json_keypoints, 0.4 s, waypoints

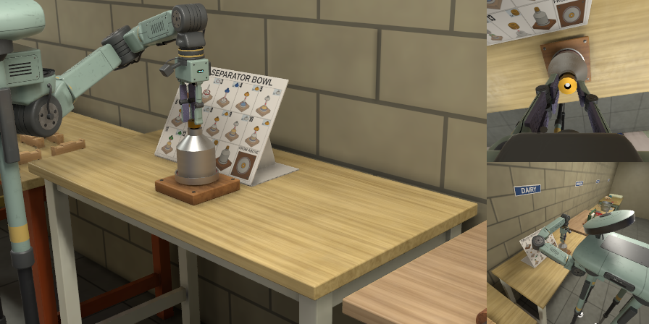R 550 -245 203, 0 0 -100, -8 -100 0, 32. Base. Camera -437 -1724 645, 58 75 -31, 79 -62 -3
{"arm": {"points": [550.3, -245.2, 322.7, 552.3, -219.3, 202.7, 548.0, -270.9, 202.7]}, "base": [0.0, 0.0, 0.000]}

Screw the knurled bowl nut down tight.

{"arm": {"points": [551.5, -244.9, 322.6, 568.3, -234.0, 202.6, 534.7, -255.5, 202.6]}}
